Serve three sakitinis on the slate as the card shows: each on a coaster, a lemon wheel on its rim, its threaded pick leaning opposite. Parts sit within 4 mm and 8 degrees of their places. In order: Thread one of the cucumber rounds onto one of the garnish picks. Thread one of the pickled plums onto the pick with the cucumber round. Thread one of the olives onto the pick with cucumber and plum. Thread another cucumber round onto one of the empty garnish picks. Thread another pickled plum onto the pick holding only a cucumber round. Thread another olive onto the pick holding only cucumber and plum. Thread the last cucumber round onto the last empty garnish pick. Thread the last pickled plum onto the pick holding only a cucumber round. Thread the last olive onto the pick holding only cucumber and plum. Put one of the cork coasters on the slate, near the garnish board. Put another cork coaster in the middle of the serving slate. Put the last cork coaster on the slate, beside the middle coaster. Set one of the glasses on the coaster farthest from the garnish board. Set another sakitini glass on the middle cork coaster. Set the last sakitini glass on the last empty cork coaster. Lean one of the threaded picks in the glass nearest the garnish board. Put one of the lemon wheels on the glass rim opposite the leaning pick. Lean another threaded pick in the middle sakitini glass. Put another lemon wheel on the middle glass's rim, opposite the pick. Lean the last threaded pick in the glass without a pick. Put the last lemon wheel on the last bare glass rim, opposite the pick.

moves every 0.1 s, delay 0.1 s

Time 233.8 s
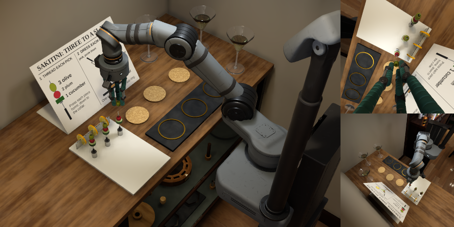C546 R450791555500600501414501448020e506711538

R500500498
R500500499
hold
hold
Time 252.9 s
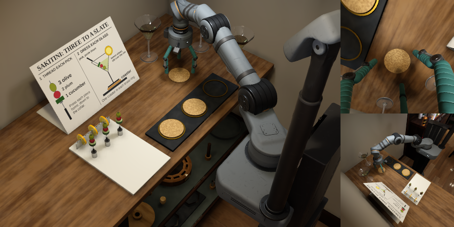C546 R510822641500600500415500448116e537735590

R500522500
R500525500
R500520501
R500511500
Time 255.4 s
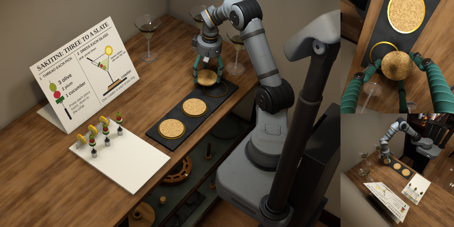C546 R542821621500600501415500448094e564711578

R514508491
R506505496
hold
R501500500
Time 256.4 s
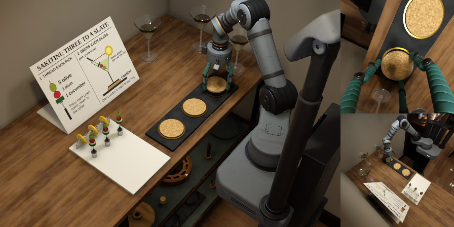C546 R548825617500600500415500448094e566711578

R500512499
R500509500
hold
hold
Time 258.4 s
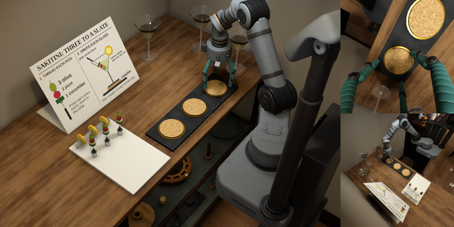C546 R549821619508600499423505437103e563711578

R512496517496466476460
R514495519496463474460
R514494520497461473460
R513494520498461473460
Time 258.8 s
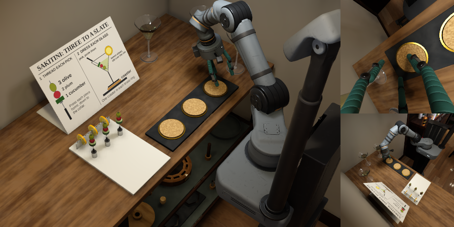C546 R555819626542591506471520407069e549718581

R512493521498461473467
R512493521499460473500
R512493522500460474500e487508490
R512493522501461474500
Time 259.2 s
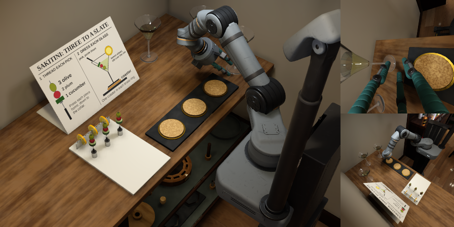C546 R560816635562570536534517408036e540721578

R511493521501462476500
R506496517501469481500
R503497511501478487500
R502498506501487492500
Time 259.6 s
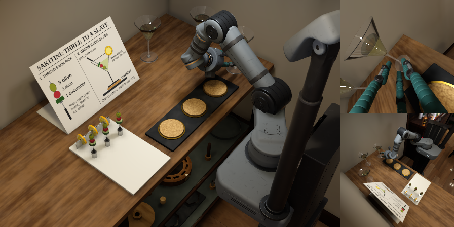C546 R563814642556552564574503433036e540723576

R501499503500494496500
hold
hold
hold
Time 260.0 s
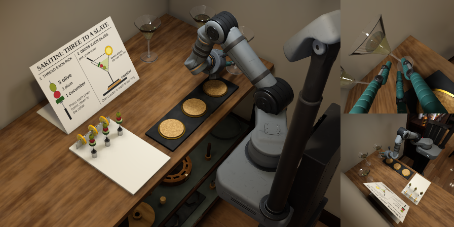C546 R564814643554550567578500437036e541723575

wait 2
R505505506
R511509513
R515512517
R514513518
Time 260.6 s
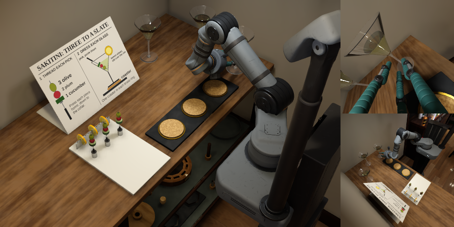C546 R567816647555550567578500437036e543727579

R513513517
R511511515
R509509512
R508506509
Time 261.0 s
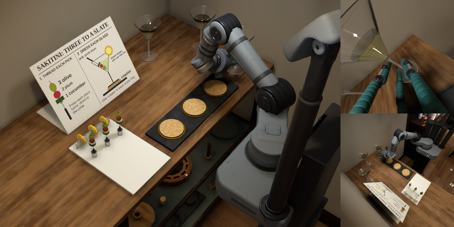C546 R572822654555550567578500437036e547732584

R504503505
hold
hold
hold
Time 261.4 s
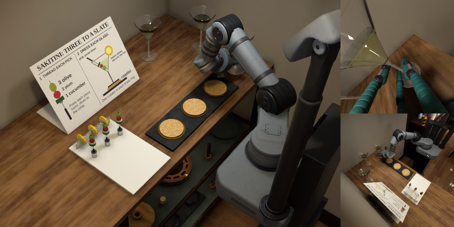C546 R574823656554550567578500437036e548733585

R500500500500500500475
hold
hold
hold
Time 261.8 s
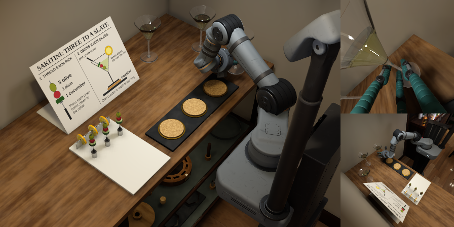C546 R574823656554550567578500437024e548733585

hold
hold
hold
R500500500500499500494
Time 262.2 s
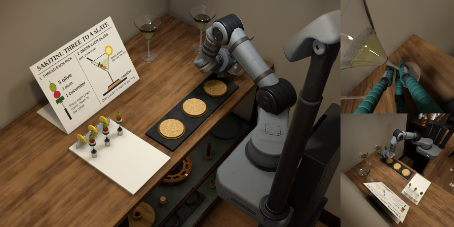C546 R574823656554550567578500437016e548732585

R500499500
R500493500
R499486499
R495480492
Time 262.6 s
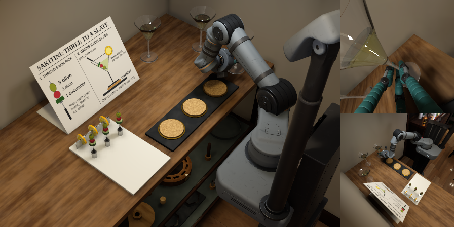C546 R574821656554550568578500438016e549730584

R489477484501501500500
R481482474
R476489466
R474494463
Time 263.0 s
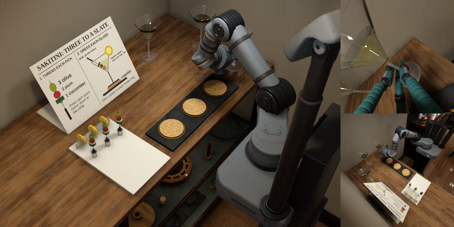C546 R568813647553550568578501438015e543723576

R474496463
R475498463
R475499463e479498475
R477499466e479498477
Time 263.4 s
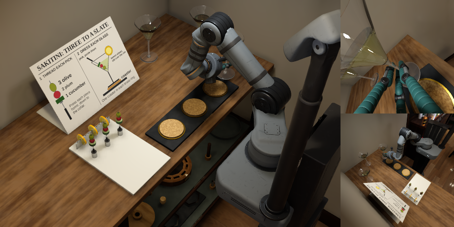C546 R556812631554550568578501438015e533721566

R481500471e482499481
R486500479e487500486
R491500486e490500491
R495500492
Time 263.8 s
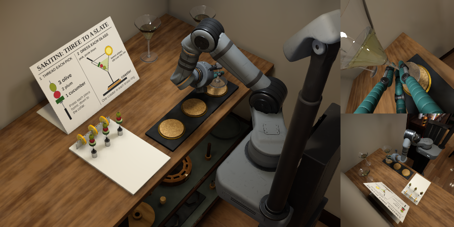C546 R549812620554550568578501438015e527720560

hold
R500500499
hold
hold
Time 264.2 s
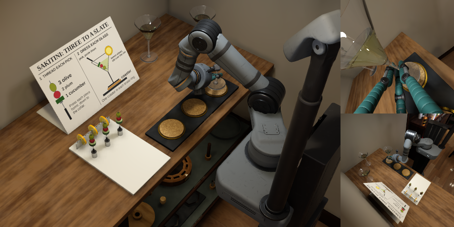C546 R548812619554550568578500437015e526720559

hold
hold
R500504499
R500509499
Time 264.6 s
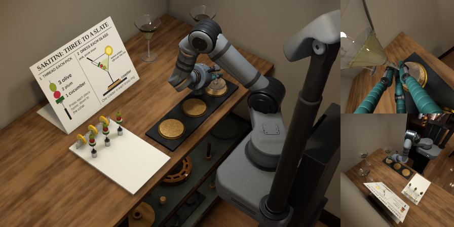C546 R548813619554550568578500437015e526721559

R499509500
R499507500
R500506499
R500505499
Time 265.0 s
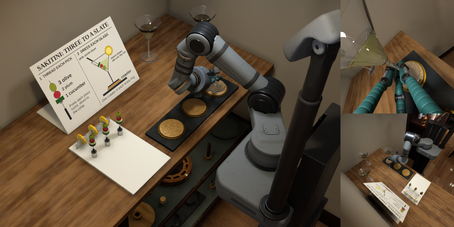C546 R548817619554550568578500437015e524724560

R500503500
hold
hold
R501500500500500500521
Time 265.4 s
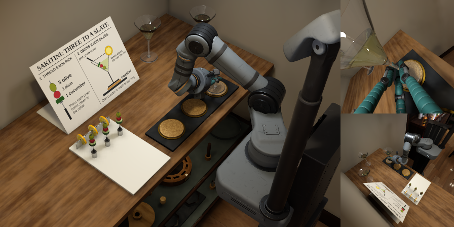C546 R548818619554550568578501437015e523725560

hold
hold
hold
hold
